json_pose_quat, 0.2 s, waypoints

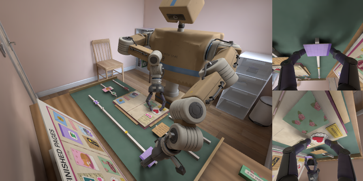R 314 100 45, 36 39 -85, -74 67 0, 39, tips 0 -28 146, 0 28 147. L 550 275 35, -1 -43 -90, 100 -1 0, 67, tips 0 43 146, 0 -41 147. Base. Camera 798 448 524, -58 -63 -52, -74 67 2
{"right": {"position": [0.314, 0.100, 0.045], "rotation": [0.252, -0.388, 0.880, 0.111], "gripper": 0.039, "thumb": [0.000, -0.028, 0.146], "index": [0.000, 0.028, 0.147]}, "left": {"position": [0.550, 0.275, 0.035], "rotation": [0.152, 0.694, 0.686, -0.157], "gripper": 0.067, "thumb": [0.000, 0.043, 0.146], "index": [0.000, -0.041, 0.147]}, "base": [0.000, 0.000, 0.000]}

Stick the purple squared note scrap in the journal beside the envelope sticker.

{"right": {"position": [0.318, 0.097, 0.051], "rotation": [0.253, -0.388, 0.879, 0.112], "thumb": [0.000, -0.027, 0.146]}, "left": {"position": [0.550, 0.274, 0.035], "gripper": 0.053, "thumb": [0.000, 0.042, 0.146], "index": [0.000, -0.038, 0.147]}, "base": [0.001, 0.000, -0.001]}
